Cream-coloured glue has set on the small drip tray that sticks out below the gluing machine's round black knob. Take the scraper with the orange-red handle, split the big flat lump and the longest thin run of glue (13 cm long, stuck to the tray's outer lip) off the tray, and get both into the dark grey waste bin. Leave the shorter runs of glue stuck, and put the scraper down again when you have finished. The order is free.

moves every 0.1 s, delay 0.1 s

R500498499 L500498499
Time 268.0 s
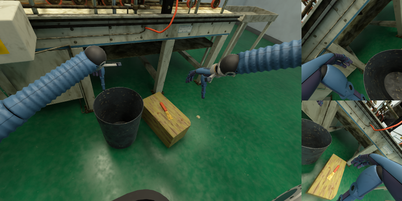C546 R578621393500600500458500591116t515473639i523611642m506611642r489611637e660494304 L446633404500600500542500409116t515527639i523389642m506389642r489389637e382607286 E474532

E493490
E477468
L499498499 E459443
E451432
E459443
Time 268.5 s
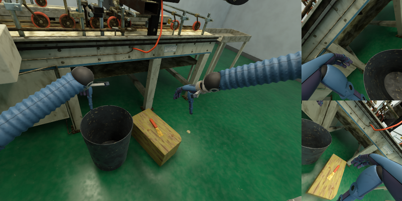C534 R555626401500600500446500584116t515473639i523611642m506611642r489611637e648499323 L423638393500600500554500416116t515527639i523389642m506389642r489389637e375611267 E466521

hold
hold
hold
hold
hold
hold
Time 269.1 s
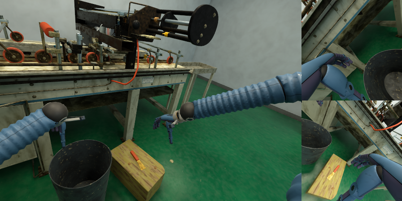C527 R541629404500600500439500579116t515473639i523611642m506611642r489611637e640502334 L410641385500600500561500421116t515527639i523389642m506389642r489389637e373614256 E461514

hold
Re503509503
Re509517502
Re513523501
Re514526501
Re514527501 L500498499
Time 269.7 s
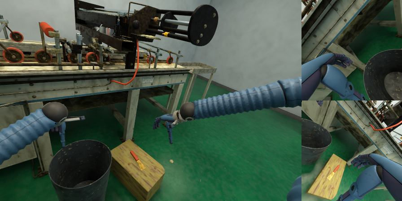C527 R541629404500600500439500579116t515473639i523611642m506611642r489611637e646509333 L410641385500600500561500421116t515527639i523389642m506389642r489389637e373614256 E461514

Re513528501
Re513528500
Re512529500
Re511528500
Re511527500
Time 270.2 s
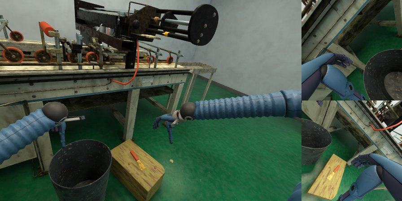C527 R541629404500600500439500579116t515473639i523611642m506611642r489611637e653520331 L410641385500600500561500421116t515527639i523389642m506389642r489389637e373614255 E461514

Rt500501500i500499500m500499500r500499500e509527501
R497499497t500504502i500496500m500496500r500496500 L500497499
R493501496501500500500t500507502i500493500m500493500r500493500 L500497499
R487506493501501500500t500509502i500491500m500490500r500491500 L500494498
R480509489501502501500t500509501i500490500m500490500r500490500 L501490498
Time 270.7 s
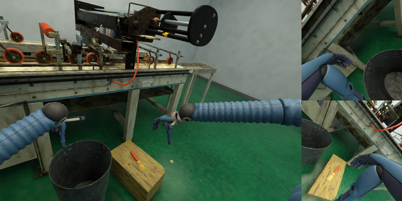C526 R537631402500600500440499580104t515482641i523601642m506601642r490602637e655531333 L410640385500600500561500421116t515527639i523389642m506389642r489389637e373614256 E461514

R473513485502502501500t500507503i500490500m500490500r500490500 L502487497
R466516482502502501500t500509501i500490500m500490500r500489500 L502485497
R462518480502503501500t500509499i500490500m500490500r500489500 L501483497
R460519479503503501500t500504498i500490500m500489500r500490500 L502482497
R459520479503503501500t500503499i500490500m500489500r500490500e477599509 L502481496
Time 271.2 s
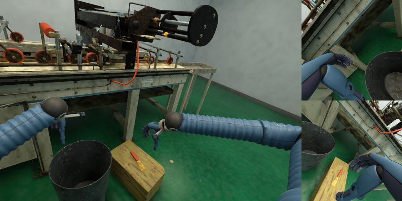C527 R520640394498600504443496582079t515492644i523586642m506586642r490586637e652570339 L410633384500600500561500421116t515527639i523389642m506389642r489389637e372612257 E461514

R456521477503504502500t500507498i500489500m500489500r500490500 L502479496
R453522476503504502500t500511500i500495500m500495500r500495500 L502477495
R452524475503504501500t500509501i500496500m500497500r500496500 L503475495e499489505
R452525475504503501500t500505501 L503475495e498488506
R451525475504503501500t500505501r500499500 L503474495e499489506
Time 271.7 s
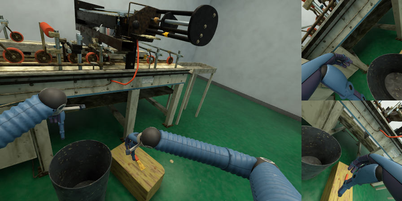C527 R495653382495599509450490586057t515503643i523575642m506576642r490576637e632615341 L412621382500600500561500421116t515527639i523389642m506389642r489388637e371606258 E461514

R451525475503504502500t500504501i500498500m500499500 L503475495e501490506
R451523475503504502500t499500500i500500499 L503474496e501489506
R452525475503504501500t500502500i500501500 L503475496e499488505
R452526475503504501500t500507501i500497500m500498500 L503478496e495481504
R453524476503503502500t500499500i500500501m500501500 L502479496e492476503
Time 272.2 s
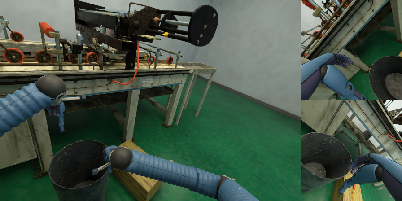C527 R469668369494599514457484589051t515509644i523574642m506574642r490576637e604643338 L414610380500600500561500421116t515527639i523389642m506389642r489388637e369599261 E461514

R457521478503503502500t500499500i500501500m500501500e453541480 L502480496e495482503
R462519480503503501500e458536479 L502484496e499492503
R469515483502503501500e467524485 L502486497e501495503
R476510488502502501500 L502488498
R484507491 L501492498
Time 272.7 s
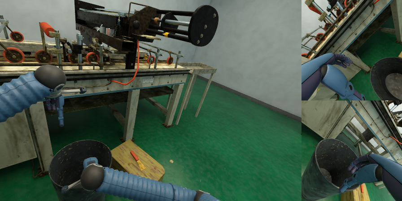C526 R450678361492598519462480590053t515507644i523575642m506575642r490576637e585659330 L415602379500600500561500421116t515527639i523389642m506389642r489388637e368592262 E461514

R491504495501500501500 L500495498
R496500498
hold
L500498499
R500498499
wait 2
R500497499 L500497498
R500496499 L500496498
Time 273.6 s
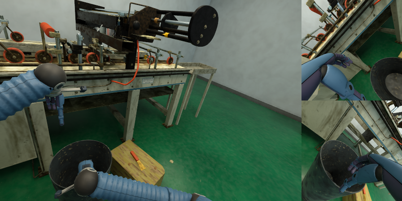C526 R448679359492598519462479590053t515507644i523575642m506575642r490576637e583660329 L415601379500600500561500421116t515527639i523389642m506389642r489388637e368592262 E461514

hold
R500498499
hold
Rt500499499
R499499497t500502500i500496500m500496500r500496500
R498500495t500504500i500495500m500495500r500495500
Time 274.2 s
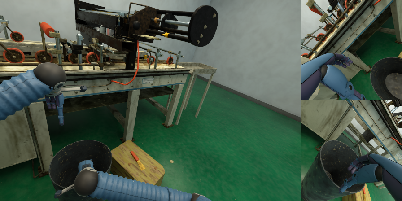C526 R448679359492598519462479590051t515508644i523574642m506574642r490575637e582660328 L415601379500600500561500421116t515527639i523389642m506389642r489388637e368592262 E461514

R497505493t500505500i500495500m500495500r500495500
R497511493t500505500i500495500m500495500r500495500
R498518495t500505500i500495500m500495500r500495500
R498525497t500505500i500495500m500495500r500495500e501505494
R499529499t500505500i500495500m500495500r500495500e502504494
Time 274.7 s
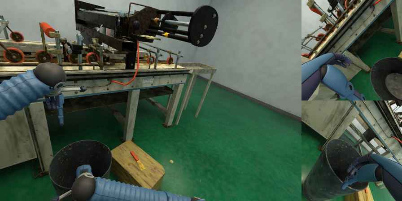C526 R446689356492598519462479590031t515518644i523564642m506564642r490565637e582662325 L415601379500600500561500421116t515527639i523389642m506389642r489388637e368592262 E461514

R499529500t500505500i500495500m500495500r500495500e502505492
R500529500t500505500i500495500m500495500r500495500e501505492
R500529500t500505500i500495500m500495500r500495500e501505492
R500526501t500505500i500495500m500495500r500495500e500504493
R499522501t500505500i500495500m500495500r500495500e499504494
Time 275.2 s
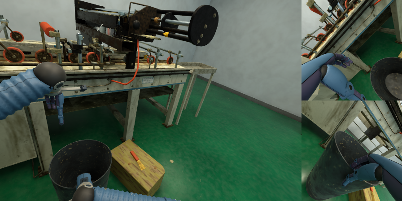C526 R446703357492598519462479590017t515525644i523557642m506557642r490558637e584665321 L415600379500600500561500421116t515527639i523389642m506389642r489388637e368592262 E461514

R499518501t500505500i500495500m500495500r500495500e498503495
R500514500t500504500i500495500m500495500r500495500
R500511500t500499500i500495500m500495500r500495500
R500510500i500495500m500499500r500499500
R500508500t500508500i499496498m500498498r500498499
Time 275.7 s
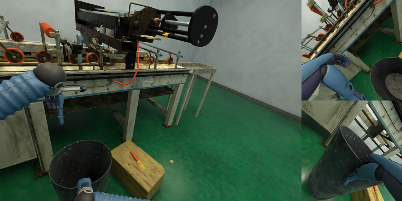C526 R446712358491598519462479590009t515526644i523550643m506551643r490552638e584666319 L415601379500600500561500421116t515527639i523389642m506389642r489388637e368592262 E461514

R501505499t501525498i497490495m500494497r500496498
R501502499t503539494i496484491m500491495r500495498
Rt503538493i496482490m499489495r500494497
Rt503534492i497481489m499489494r501493497
R501500501499501499500m499488494
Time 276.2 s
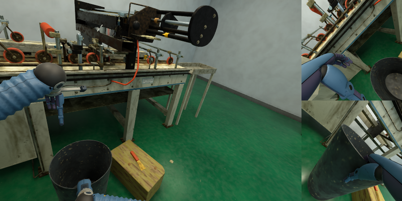C526 R446713358491597520461478590000t514535645i523550642m505551642r489552637e584666319 L415601379500600500561500421116t515527639i523389642m506389642r489388637e368592262 E461514

R501497501500501500500i496481490
R501494501501501500500i492482491m500489495r500494497
R502487502502500501500
R503480502504500502500e505496505
R504475502505500503500t503532493i492481490r500493497e506495505
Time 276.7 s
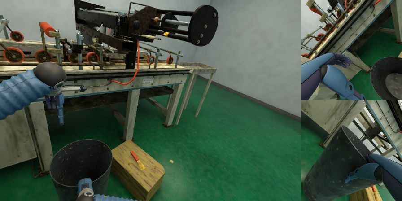C527 R447709359489596526462472588000t515535645i527549642m506551642r490552638e586666319 L415600379500600500561500421116t515527639i523389642m506389642r489388637e368592262 E461514

R504471502505500502500e505495505
R504464505504500502500t505535493i494483491m499492495e504493508
R504457506t506538493i497487493m500495497e503492510
R505450506i498490494m500497498r500498499e503491512
R506447507504501501500e501490513
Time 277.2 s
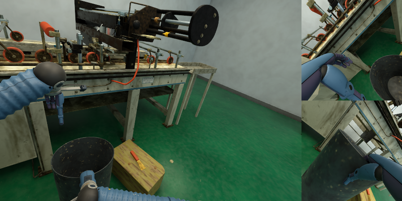C527 R450689361488596526463471588001t514529645i522545640m506546641r489549636e588662324 L415600378500600500561500421116t515527639i523389642m506389642r489388637e368591262 E461514

R506448508503501501500e500489515
R506449509503500501500e500488515
R505450508503500501500e499489515
R505449508503500501500e497488516
R505453507503500501500e497489515
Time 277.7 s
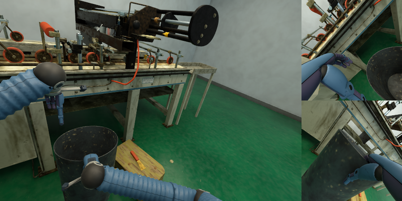C527 R453665366490597522462476589001t514530645i522545640m506547641r489549636e586655333 L415600378500600500561500421116t515527639i523389642m506389642r489388637e368592262 E461514

R505458507503500501500e498490513
R504467504503500501500e498492509
R502475503e499495505
R501484500t507540492i498489495e501497502
Re503499500
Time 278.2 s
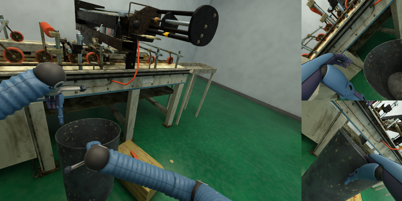C527 R454654368491598520462478590001t514530645i522546640m506547641r489550636e584651338 L415601378500600500561500421116t515527639i523389642m506389642r489388637e368592262 E461514

R500494499506500502500
R500495499507500503500
R500494499507500503500
R500494499507500503500
hold
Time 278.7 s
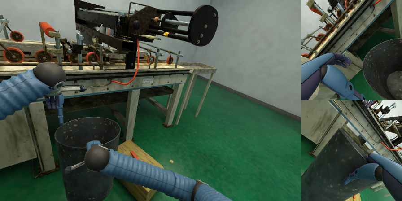C527 R454654368490597523462475589001t514530645i522546640m506547641r489550636e585651338 L415601378500600500561500421116t515527639i523389642m506389642r489388637e368592262 E461514

hold
R502492501506501502500
R504488504t507539492i498490495
R508481511506501503500
R512474518
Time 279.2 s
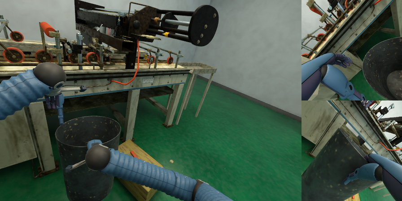C527 R456652371490597523463475589002t515529645i521545640m506547641r489550636e586650339 L415601378500600500561500421116t515527639i523389642m506389642r489388637e368592262 E461514

R518467525505502502500
R523464532505503502500e514478515
R528466538505504502500i499491496m500497499e519476514
R532472542505505502500e524477510
R536479545505505502500e528478505
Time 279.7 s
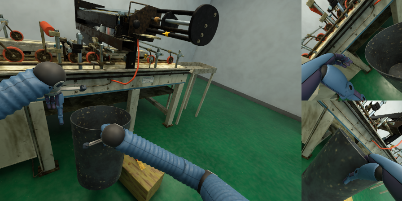C527 R469638389492597523468476592002t515530645i522546640m506547641r489550637e595639346 L415600378500600500561500421116t515527639i523389642m506389642r489388637e368591261 E461514

R538486546506505502500e531479501
R539491547506505502500e532480498
R540492547506505502500
R540493547506505502500
R540494547506505502500
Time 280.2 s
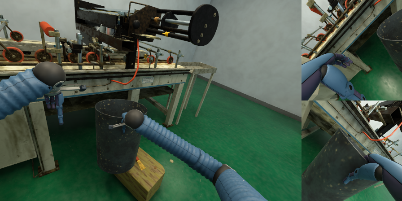C527 R491636417494597523477476594002t515530645i523546640m506547641r489550637e611628346 L415600378500600500561500421116t515527639i523389642m506389642r489388637e367592261 E461514

R539494547506505502500
R540493547506505502500
R540492547506505501500e514484500
R540493547506505501500e512484501
R540493547506505502500e509487501
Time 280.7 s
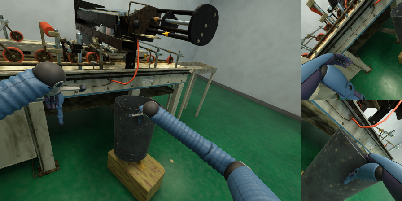C527 R513636443496597523486477596002t515530645i523546640m506547641r489550637e621619346 L415600378500600500561500421116t515527639i523389642m506389642r489388637e367592261 E461514

R540493547507505502500t505539492i498492496m499496497e506491501
R540493547507505502500e502492503
R540493547507505501500
R540492547507505501500
R540492547506505501500
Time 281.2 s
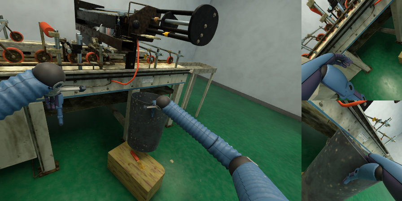C527 R534636469497597523494476597002t515530644i523546640m505547641r489550637e624614348 L415601378500600500561500421116t515527639i523389642m506389642r489388637e367592261 E461514

R539493547506506501500
R538494546507506501500
R533499542507505500500
R526507535508504500500e483502511
R515519526508503500500e483508508
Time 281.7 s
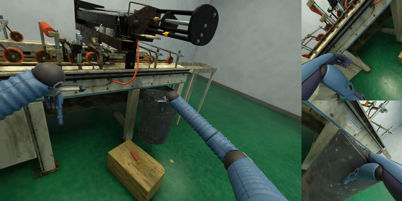C527 R551641492499597524503476597002t515531644i523547641m505547641r489550636e617613352 L414601378500600500561500421116t515527639i523389642m506389642r489388637e366592260 E461514

R506530517508502500500e483516504
R496542508509501500500t504538493m500497499e482525499
R488549501509500500500e481530495
R484550497509499500500e480531494
R482549495510499500500e478531494
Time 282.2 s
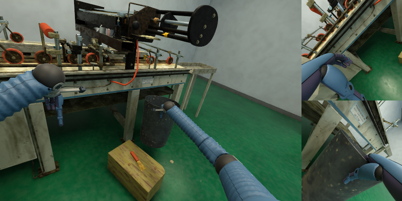C527 R549665496500596527505473596001t515531645i523547641m505548641r489550637e609622351 L414601378500600500561500421116t515527639i523389642m506389642r489388637e366592260 E461514

R481546495510500500500e476531494
R480541496510500500500e474530495
R480539496510500500500i498493497e473530495
R480537496511500500500e471529494
R481532496511500500500e471528494
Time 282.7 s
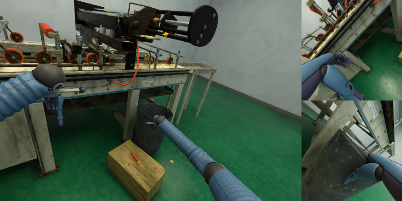C527 R539691495500594533504467594002t514530645i522546640m505547641r489549636e599634348 L414601378500600500561500421116t515527639i523389642m506389642r489388637e367592260 E461514

R483529495510500500500e472526494
R486525495509500500500e474524494
R489520496509500500500e476521495
R493513497509500500500e479518495
R495509496509500500500e482516495
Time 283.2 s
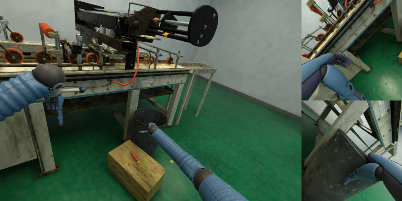C527 R532707494500593537504463593002t514529645i522546640m505547641r489550636e589641345 L414601378500600500561500421116t515527639i523389642m506389642r489388637e367592260 E461514

R496506496e484515496
R497504497508501500500e486515497
R499503498e487513498
R500500498507500500500e489511498
R500496499e490508499
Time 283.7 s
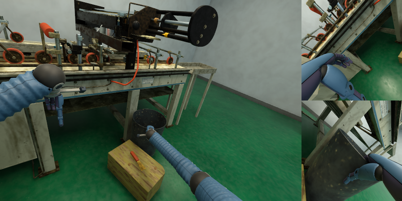C526 R530712493501591540504460591001t514531645i522546641m505548641r489550637e586644344 L415601378500600500561500421116t515527639i523389642m506389642r489388637e367592261 E461514

Re490506501
Re491506501
Re491506501
Re491506501
Re491506501
R500493498506500502500
hold
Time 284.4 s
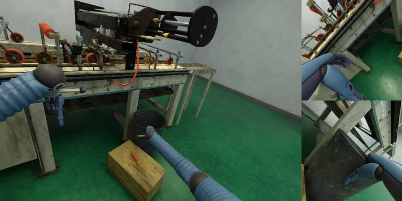C526 R530712493501591541504459591001t514531645i522546641m505548641r489550637e586645344 L415602378500600500561500421116t515527639i523389642m506389642r489388637e367592261 E461514

hold
Rt506539492i499493497
hold
R500493498
hold
hold
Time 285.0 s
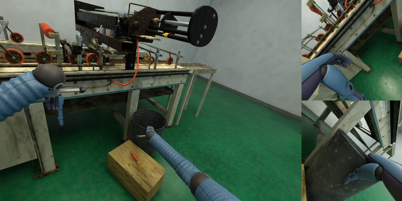C526 R530712493501591541504459591001t514531645i523546641m505548641r489550637e587645343 L414601378500600500561500421116t515527639i523389642m506389642r489388637e367592261 E461514

hold
Rt506537493i498494498
R500496501500500500500t503518498i499497499m500498499r500499500
R501497502499500499500t500499500i501500500m500501500r500501500
hold
R501499499i500501499
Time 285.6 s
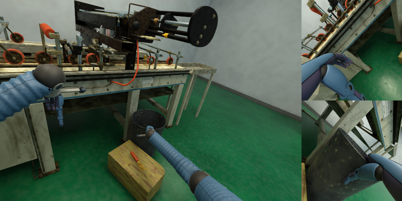C526 R530712494502592538503462592005t514528645i523547641m505549642r489551637e586644345 L414601378500600500561500421116t515527639i523389642m506389642r489388637e367592261 E461514

Rt500501500m500501500r500501500
R500497500t500501500i500502500m500502500r500502500
Rt500497500i500506501m500506500r500506500
Rt501492500i500512501m500512500r500510500
Rt501487499i500515501m500514500r500512501
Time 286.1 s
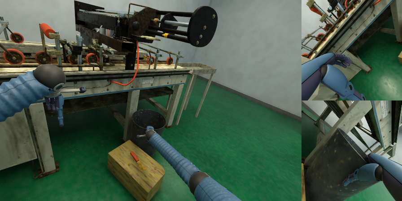C526 R530712494502592540503460591018t514522645i523555641m505556641r489558637e586644345 L414602379500600500561500421116t515527639i523389642m506389642r489388637e367592261 E461514

Rt501486499i500514501m501513501r500512501
Rt500489499i500512501m501512501r500511500
Rt500490499i500511500m500511500r500511500
Rt500493499i500509500m500509500r500509500
Rt500497500
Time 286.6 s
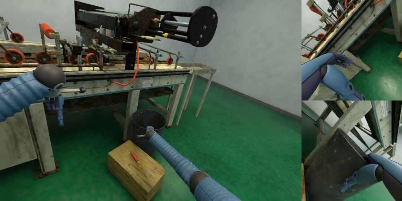C526 R530712494502592540503460592057t515504643i523576642m506576642r489577637e586644345 L414602379500600500561500421116t515527639i523389642m506389642r489388637e367592261 E461514

hold
Rt500501500
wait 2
R500496499
R500495499
R500492499
R500489499
